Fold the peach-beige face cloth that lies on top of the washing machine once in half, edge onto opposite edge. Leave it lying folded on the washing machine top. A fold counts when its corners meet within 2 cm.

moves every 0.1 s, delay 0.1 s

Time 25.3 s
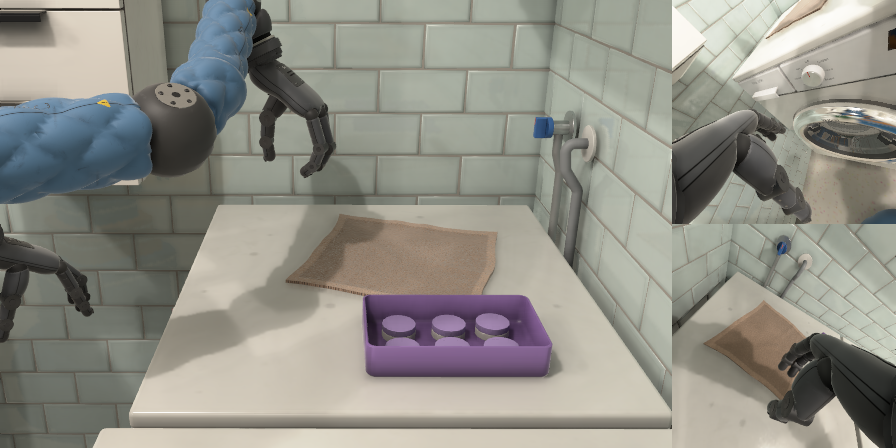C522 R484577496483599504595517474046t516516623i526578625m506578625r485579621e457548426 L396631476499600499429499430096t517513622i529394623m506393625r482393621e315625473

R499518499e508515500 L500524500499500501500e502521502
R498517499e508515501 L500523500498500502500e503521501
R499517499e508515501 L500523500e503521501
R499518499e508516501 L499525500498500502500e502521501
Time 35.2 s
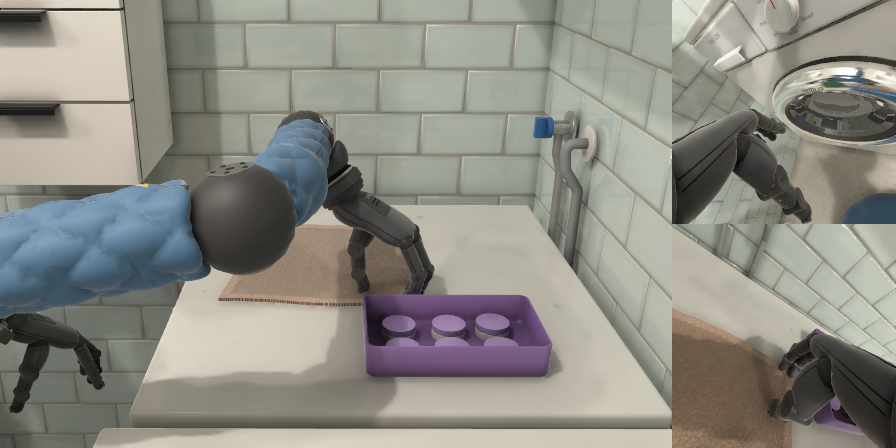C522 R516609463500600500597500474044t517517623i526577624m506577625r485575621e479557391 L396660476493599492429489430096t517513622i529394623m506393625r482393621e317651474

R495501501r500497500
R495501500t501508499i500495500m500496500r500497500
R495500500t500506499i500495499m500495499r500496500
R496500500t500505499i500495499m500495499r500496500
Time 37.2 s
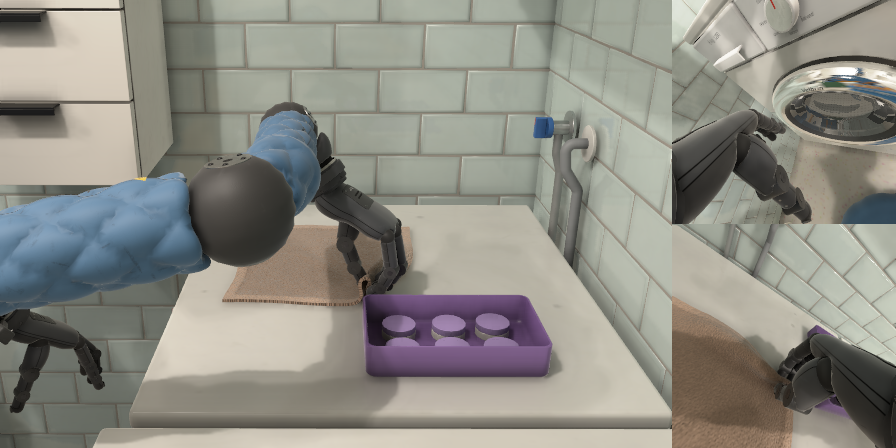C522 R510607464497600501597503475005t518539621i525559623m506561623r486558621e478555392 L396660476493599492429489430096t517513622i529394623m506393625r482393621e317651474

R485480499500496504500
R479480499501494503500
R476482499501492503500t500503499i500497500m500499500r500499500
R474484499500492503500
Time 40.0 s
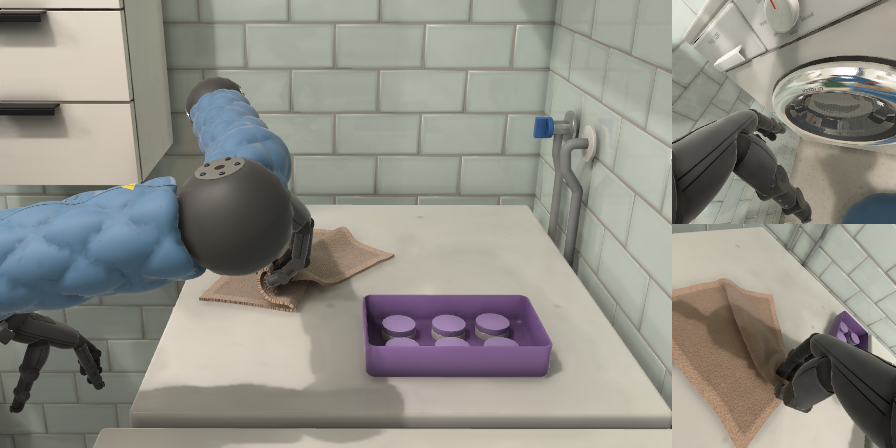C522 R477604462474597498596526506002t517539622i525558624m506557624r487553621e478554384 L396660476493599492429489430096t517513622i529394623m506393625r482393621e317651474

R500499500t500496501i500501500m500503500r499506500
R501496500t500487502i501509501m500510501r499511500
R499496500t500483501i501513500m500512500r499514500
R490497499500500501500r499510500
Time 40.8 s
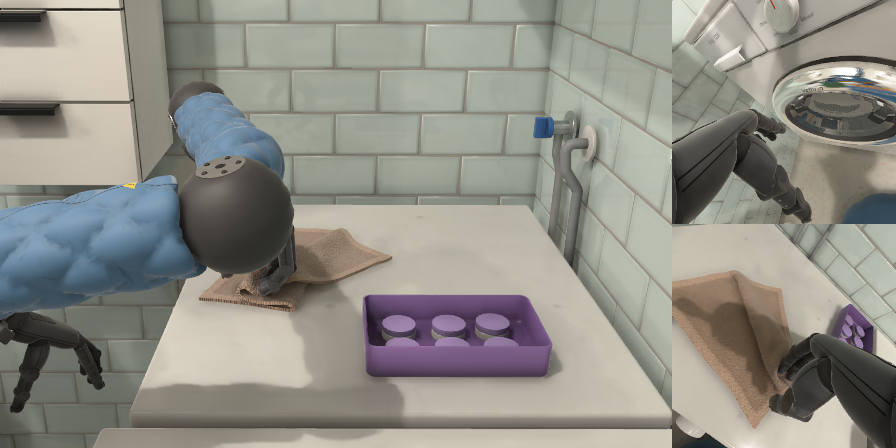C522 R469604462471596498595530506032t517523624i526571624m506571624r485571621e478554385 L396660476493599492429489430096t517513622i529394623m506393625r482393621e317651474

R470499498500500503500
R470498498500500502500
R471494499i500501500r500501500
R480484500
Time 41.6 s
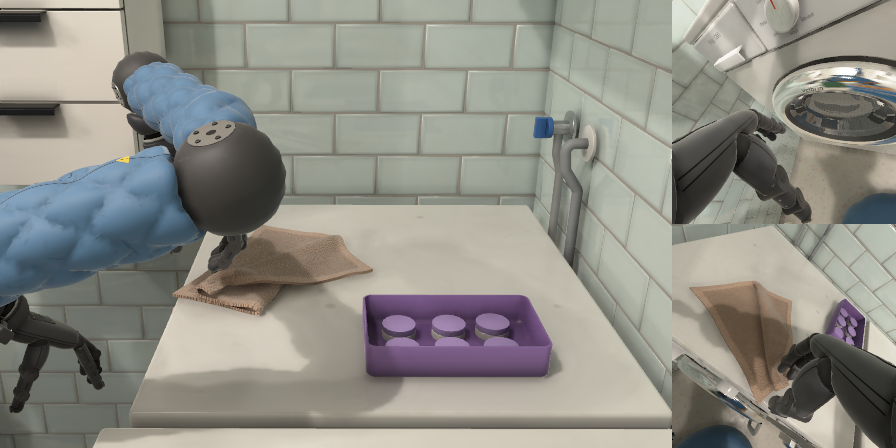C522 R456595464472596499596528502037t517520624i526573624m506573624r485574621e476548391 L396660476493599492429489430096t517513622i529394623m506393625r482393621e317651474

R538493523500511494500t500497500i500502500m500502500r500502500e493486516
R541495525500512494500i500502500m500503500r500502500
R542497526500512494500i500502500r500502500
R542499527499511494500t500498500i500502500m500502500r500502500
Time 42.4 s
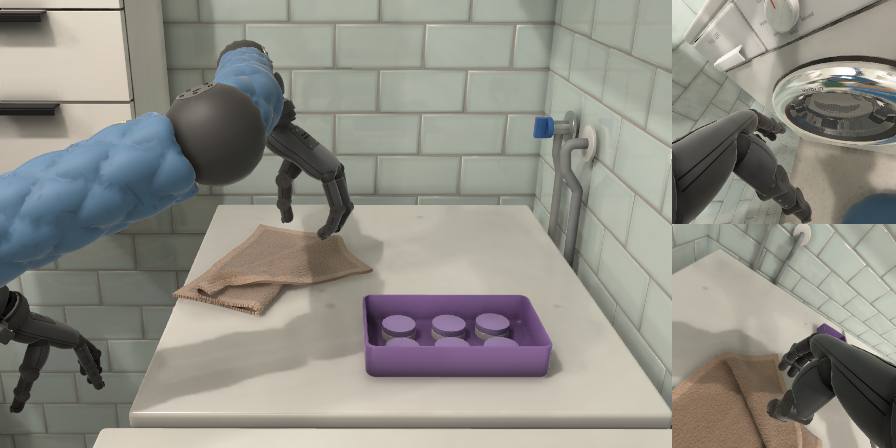C522 R492595486489599503595511470045t517516624i526577624m506578625r485578621e471544411 L396660476493599492429489430096t517513622i529394623m506393625r482393621e317651474

R531514520499507496500
R525513516499505496500
R518510512500504497500
R509505506500502498500
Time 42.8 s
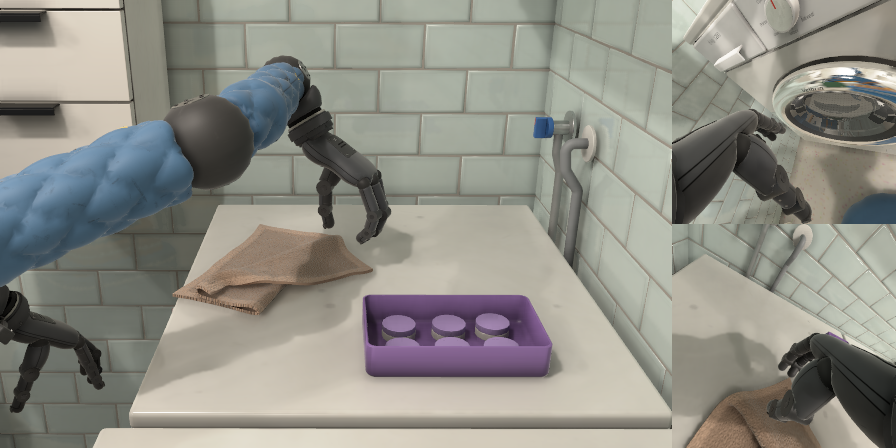C522 R505600494494600502592506461046t517515624i526578624m506578625r485578621e466550424 L396660476493599492429489430096t517513622i529394623m506393625r482393621e317651474

hold
R499499499
R499499499
R498499497
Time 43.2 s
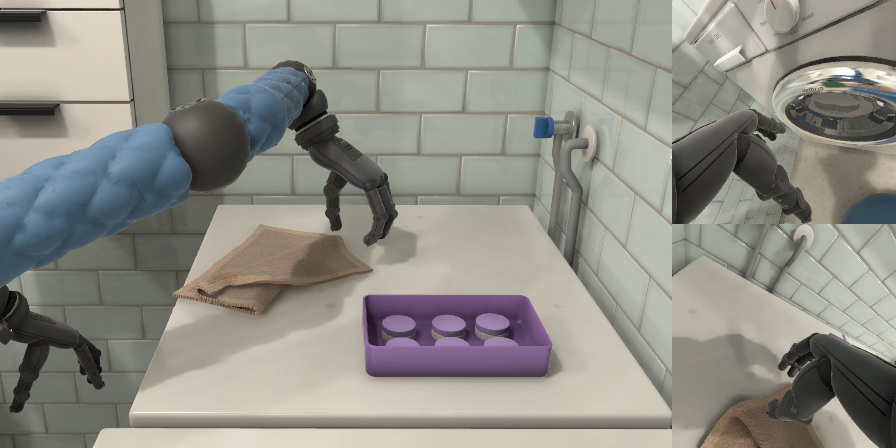C522 R507601495495600502592505460046t517515624i526578624m506578625r485578621e465551427 L396660476493599492429489430096t517513622i529394623m506393625r482393621e317651474

R495502487500504500500
R491505476500507500500e510498481
R492510477500507500500e509500483
R494514484500505500500
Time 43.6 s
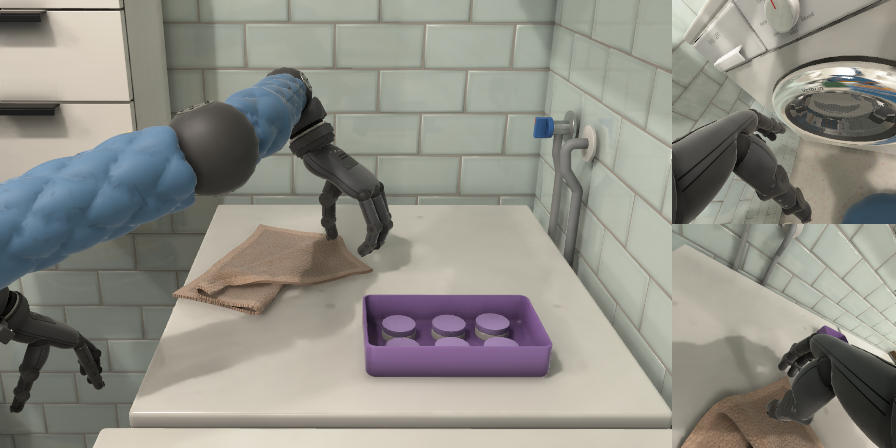C522 R505603488496600502589505454046t517515624i526578624m506578625r485578621e468551422 L396660476493599492429489430096t517513622i529394623m506393625r482393621e317651474

R496516493
R498512497
R499506499
Rt500503500i500498500m500498500r500498500
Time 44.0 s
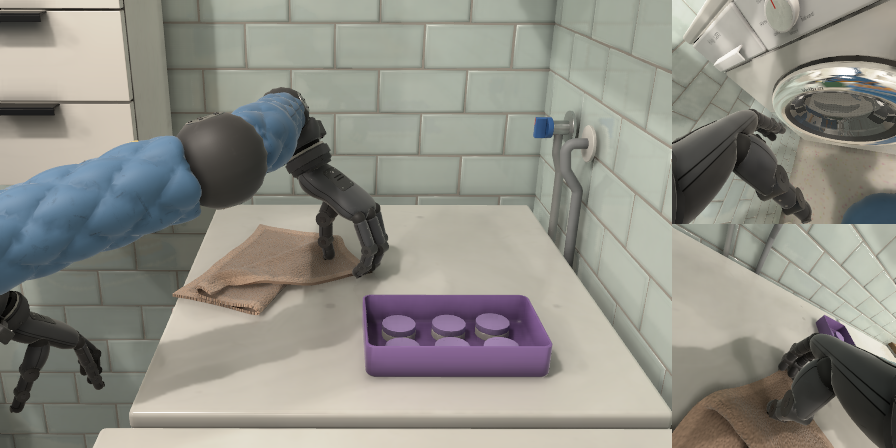C522 R504609485496600502587505452046t517515624i526578624m506578624r485578621e470553419 L396660476493599492429489430096t517513622i529394623m506393625r482393621e317651474

R497501500t500504499m500500501r500495500
R496501501t501508499i500496500m500499500
R495501502t501511499i500495500m500497500r500495500
R495501502i500495500
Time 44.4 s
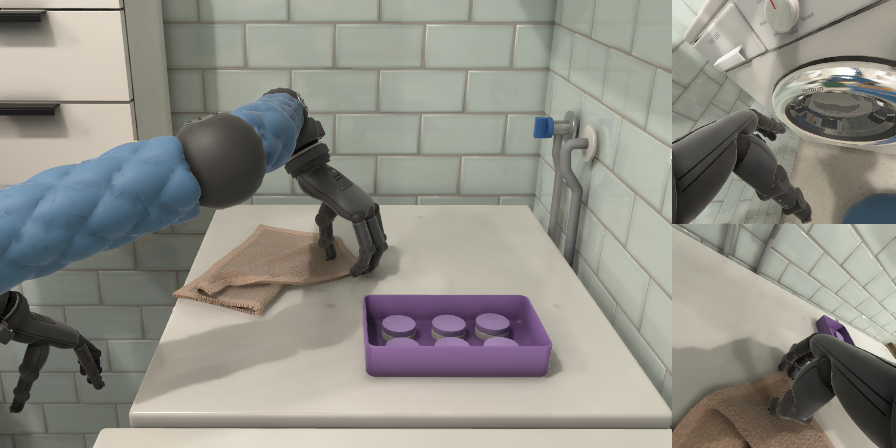C522 R504609486496600502587504452039t517521623i526575624m506577624r485574621e470553419 L396660476493599492429489430096t517513622i529394623m506393625r482393621e317651474

R495501501t500507499i500495499m500496500r500497500
R496501501t500506499i500495499m500496500r500496500
R496500501t500505499m500496500r500496500
R496500502i500497500
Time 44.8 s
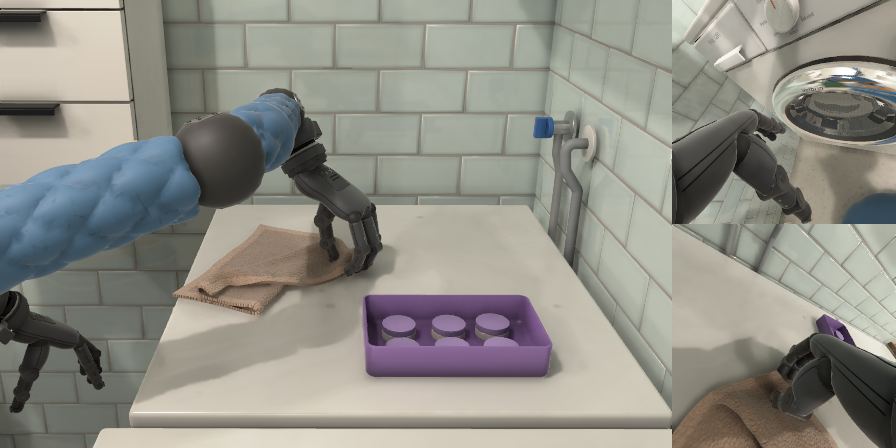C522 R503609486496600502587504452024t517530622i526569624m506572623r485569621e470553420 L396660476493599492429489430096t517513622i529394623m506393625r482393621e317651474

R496500502t500503499i500497500m500497500r500497500
R496500501t500503500i500497500
R495500501m500498501r500498500
R495500501t500502500i500498500m500498501r500498500
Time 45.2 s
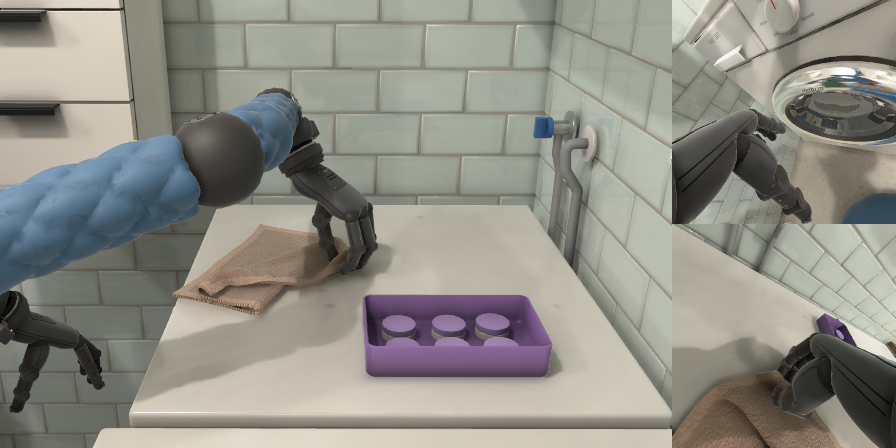C522 R501609487496600502587505452017t518533621i525565623m506568623r486566621e469553420 L396660476493599492429489430096t517513622i529394623m506393625r482393621e317651474

R496499501t500502500i500498500m500498501r500497500
R496499501t500503500i500497500m500498500
R495499502m500498500r500497500
Rt500503500i500497500m500498500
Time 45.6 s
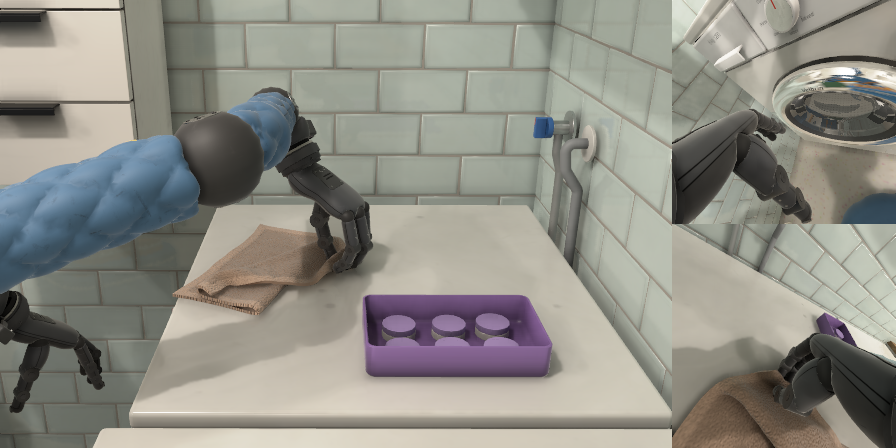C522 R500609488496600502587505452012t518536622i525563624m506565623r486563621e469553421 L396660476493599492429489430096t517513622i529394623m506393625r482393621e317651474

R497498501m500498500r500497500
R498497500t500503499i500497499m500498500
R498496499m500498500r500497500
R499495499m500498500
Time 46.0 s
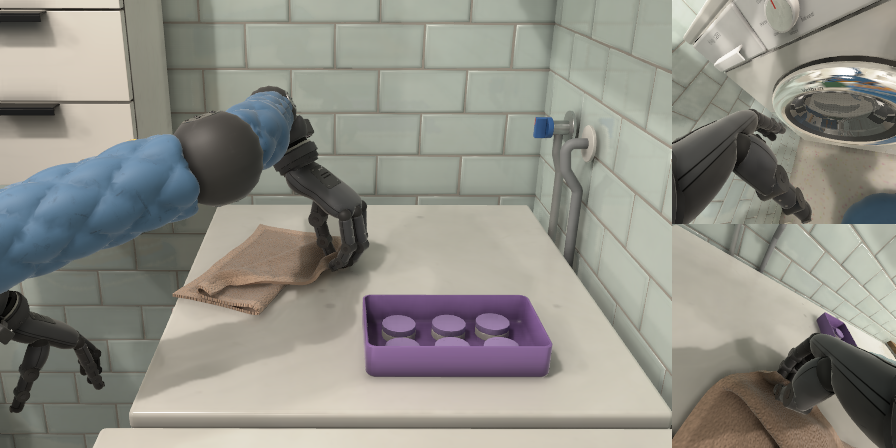C522 R499609488496600502587505452006t518539621i525560623m506563623r486560621e469553421 L396660476493599492429489430096t517513622i529394623m506393625r482393621e317651474

R498490501
R497484503501501500500
R495479505501503501500t500502500i500498500
R493476507501504502500
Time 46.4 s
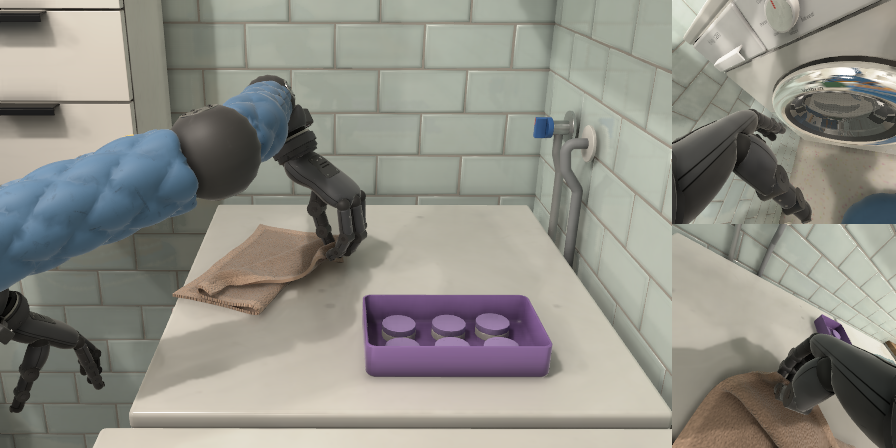C522 R499604489495600503587505451005t518539621i525560623m506562623r486558621e468552421 L396660476493599492429489430096t517513622i529394623m506393625r482393621e317651474

R490475511501506502500m500499500e486491518
R487475515502507502500t500503499i500497500m500498500r500499500e483492523
R485478518502508503500e479494526
R484482519502509503500r500498500e477499529
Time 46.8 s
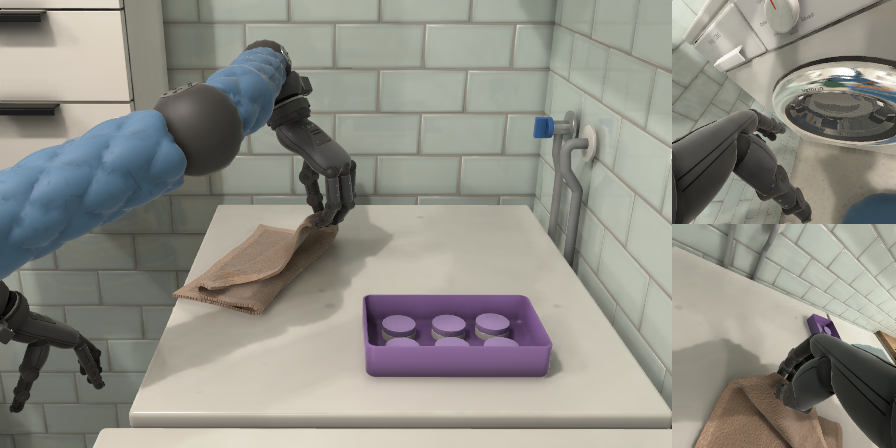C522 R495594495492600506582510443004t517539621i525559624m506561624r486558621e463548428 L396660476493599492429489430096t517513622i529394623m506393625r482393621e317651474

R485487518502509503500t501504499i500497499m500498500e476501528
R487491515502507502500e479503524
R491494508502504501500
R496498502i500497499r500499500
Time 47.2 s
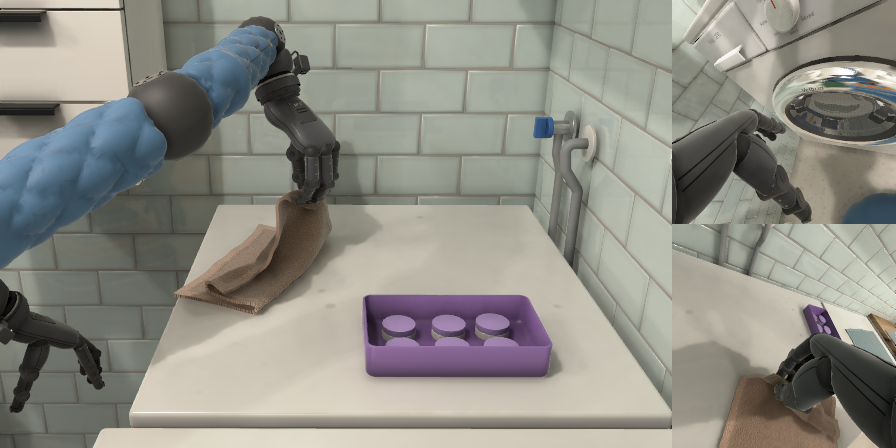C522 R489590502489599510574515434004t517539622i525559624m506560624r487556621e454547438 L396660476493599492429489430096t517513622i529394623m506393625r482393621e317651474

hold
hold
Rt501505499
hold
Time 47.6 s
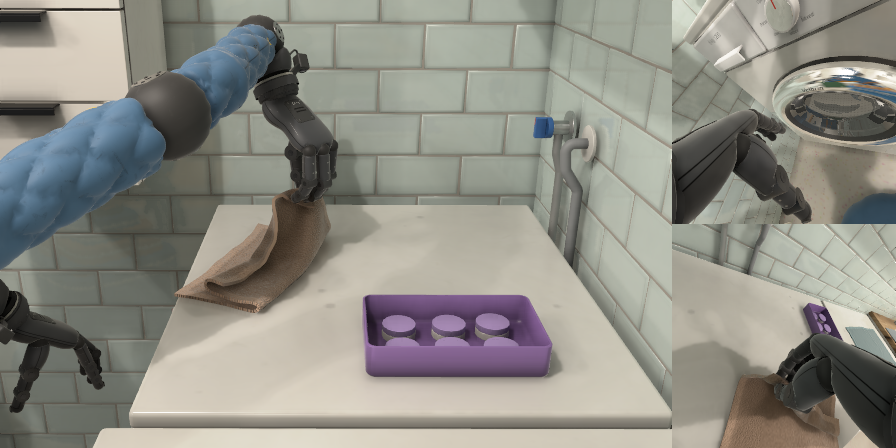C522 R489590503489599510574515434004t517539622i525559624m506560624r487556621e453547439 L396660476493599492429489430096t517513622i529394623m506393625r482393621e317651474

R499499498
R499499497i500496499m500498499
Rr500499500
R499498498
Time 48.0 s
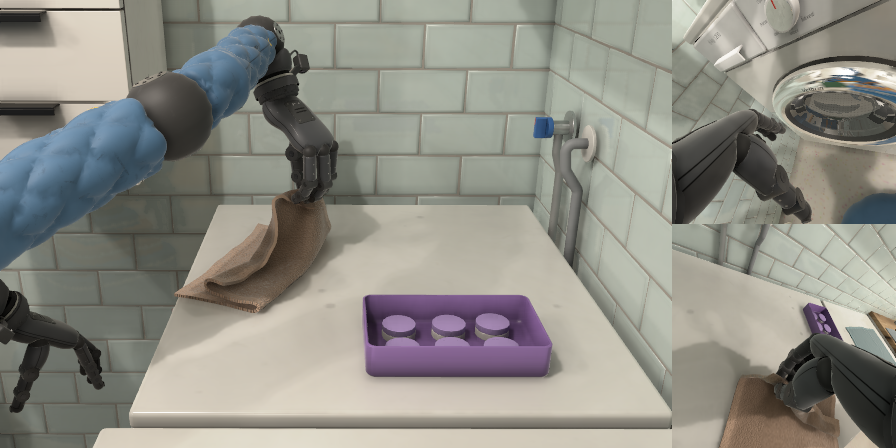C522 R489590502489599510574515434003t517540622i525559624m506560624r487556621e454547439 L396660476493599492429489430096t517513622i529394623m506393625r482393621e317651474

hold
hold
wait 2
R491500501501504502500
R484503504503508503500
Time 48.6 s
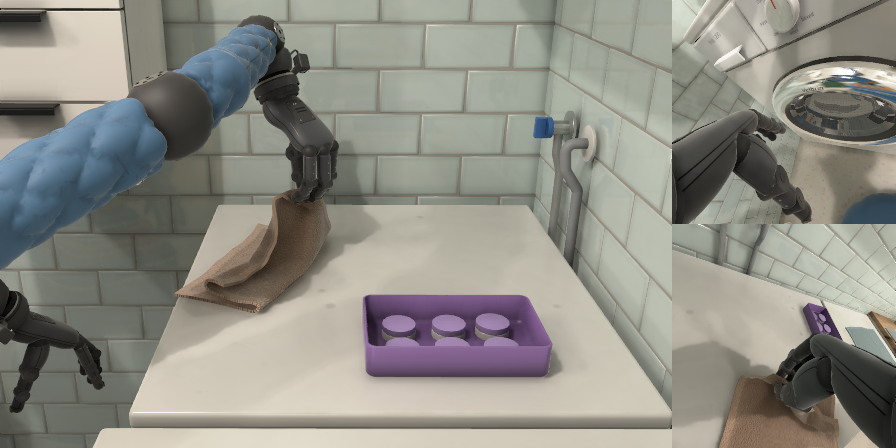C522 R489590502489599511573516434003t517540622i525559624m506560624r487555621e454547438 L396660476493599492429489430096t517513622i529394623m506393625r482393621e317651474

R482508508503509503500
R484511510503509503500
R485514510503508503500
R486517509503507502500
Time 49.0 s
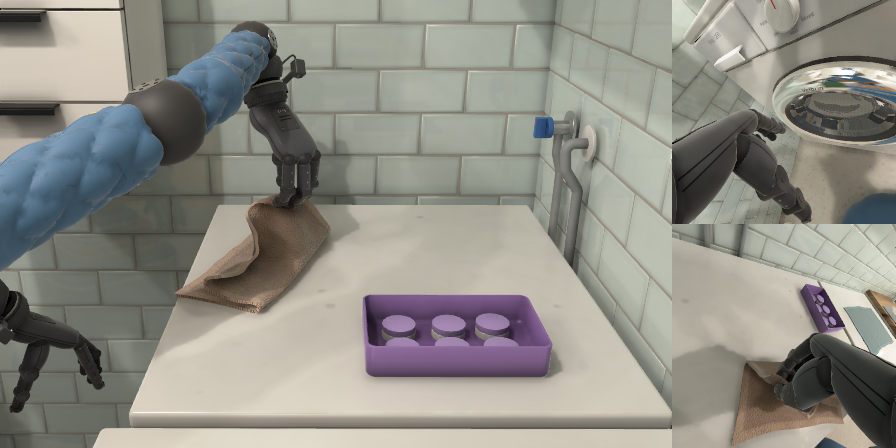C522 R482594507486598517563522425003t517539622i525559624m506559624r487555621e452549442 L396660476493599492429489430096t517513622i529394623m506393625r482393621e317651474

R488518507502505501500t501505498
R490518504501503501500m500498500
R494516501501502501500
R496514500
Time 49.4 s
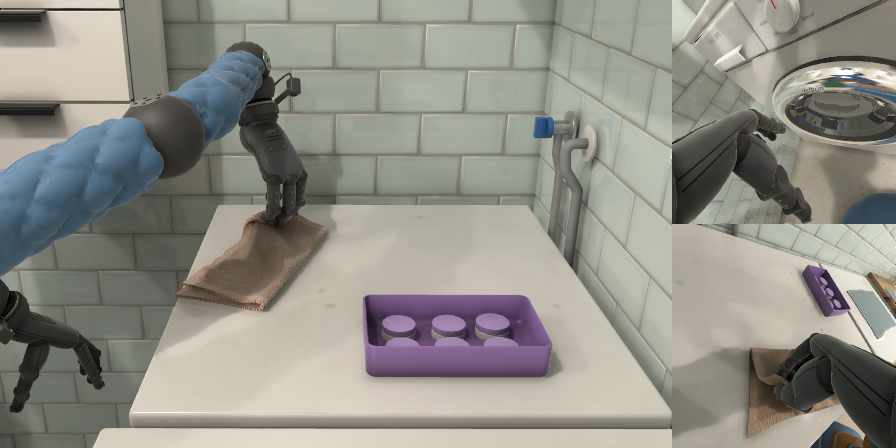C522 R477602510485597520557525422003t517539622i525558624m506559624r487555621e451554444 L396660476493599492429489430096t517513622i529394623m506393625r482393621e317651474

R499506498t501502500i500499500m500500499r500502500
R500499497t500496501i500502500m500502500r499506500
R500496496t500487502i501509501m500509501r499512500
R499497498t500483501i501513501m500512501
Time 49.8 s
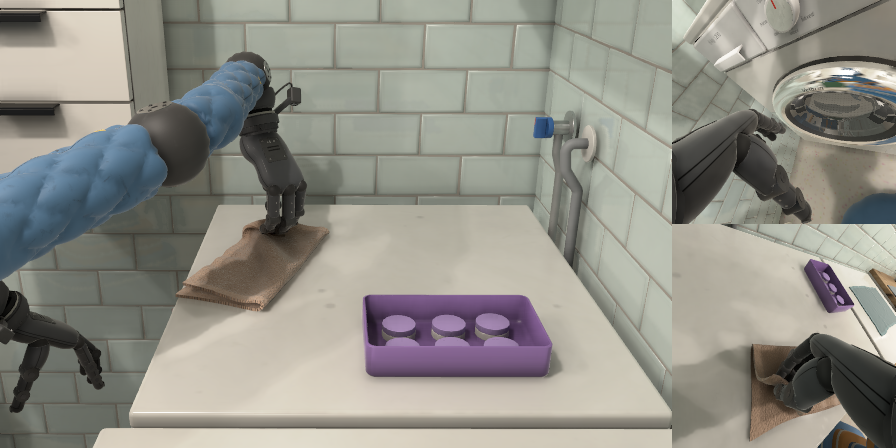C522 R477605510485597521556526422006t517537623i525560624m506560624r486558621e452556444 L396660476493599492429489430096t517513622i529394623m506393625r482393621e317651474

R494497504503498502500m500509501r499510500
R489497511505496504500t500494500i500505500m500504500
R487497514507494505500
R485498516508494505500
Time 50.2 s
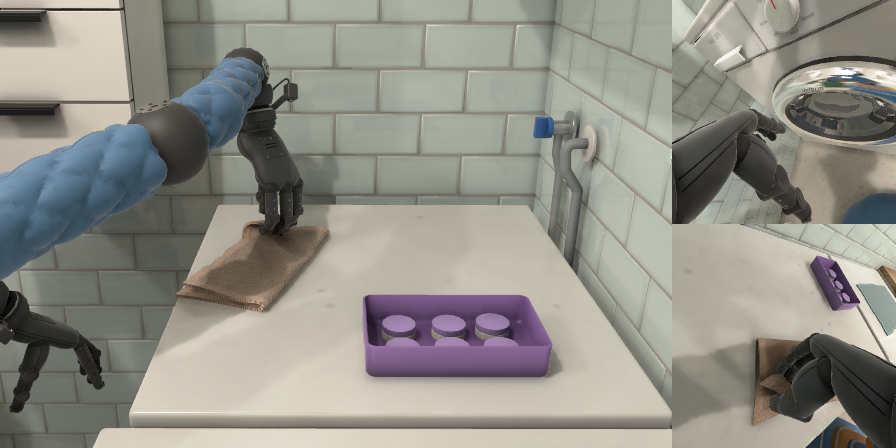C522 R474604513480595525558532425032t517522624i526571625m506570625r485570621e452556444 L396660476493599492429489430096t517513622i529394623m506393625r482393621e317651474

R486498516508495506500r500501500
R486499517507495506500
R487500515504496504500
R488501512502497501500
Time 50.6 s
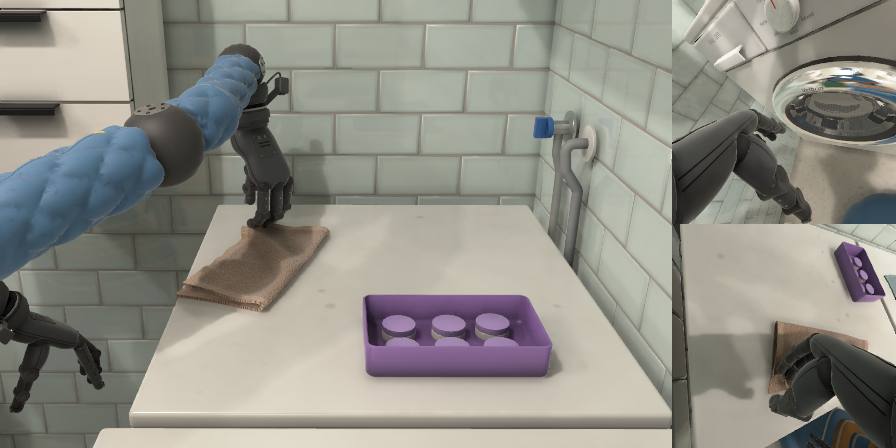C522 R469604521470590533561544434032t517523624i526571625m506570625r485571621e450557445 L396660476493599492429489430096t517513622i529394623m506393625r482393621e317651474

R493504506
R497508501500500500500
R499506498
R499502498
